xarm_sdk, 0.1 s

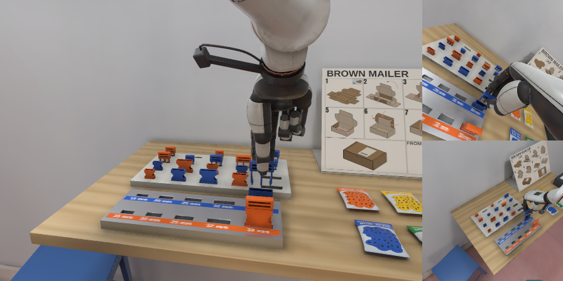R 543 -383 109, 2 0 -100, 99 -13 3, 8, tips 22 51 176, 34 80 179, 10 81 178, -14 61 80, -31 59 72. Base. Camera 3 -318 318, 95 7 -30, 7 -100 -1
arm.set_servo_cartesian([543.1, -382.7, 108.6, 178.6, 0.0, 82.3])
arm.set_gripper_position(49)
arm.move_thumb(21.6, 51.1, 176.4)
arm.move_index(34.3, 79.8, 178.5)
arm.move_middle(9.5, 80.8, 177.7)
arm.move_ring(-14.2, 61.0, 79.8)
arm.move_little(-30.9, 59.0, 72.0)
base.move(0.0, 0.0, 0.0)

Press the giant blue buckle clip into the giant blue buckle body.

arm.set_servo_cartesian([541.6, -382.1, 108.7, 178.6, 0.0, 82.3])
arm.set_gripper_position(0)
arm.move_thumb(23.9, 64.0, 172.4)
arm.move_index(32.4, 72.5, 175.6)
arm.move_middle(9.0, 74.8, 175.0)
arm.move_ring(-14.6, 60.7, 79.9)
arm.move_little(-30.2, 58.6, 72.4)
